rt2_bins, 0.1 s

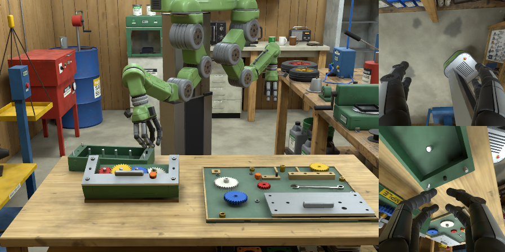R 221 -527 968, 27 6 -96, -20 98 0, 17, tips 18 -16 147, 18 17 147, -18 14 146, -18 -15 146. L 69 467 943, 0 0 -100, 66 -76 0, 126, tips 18 74 147, 18 -74 147, -18 -74 147, -18 74 147. Base. Camera 1321 -1444 1498, -67 68 -31, 71 70 0

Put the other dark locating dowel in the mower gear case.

0 145 123 136 128 130 123 217 128 128 128 128 128 128 128 128 128 128 127 129 128 128 128 128 128 128 0 128 128 128 128 128 128 128 128 128 128 128 128 128 128 128
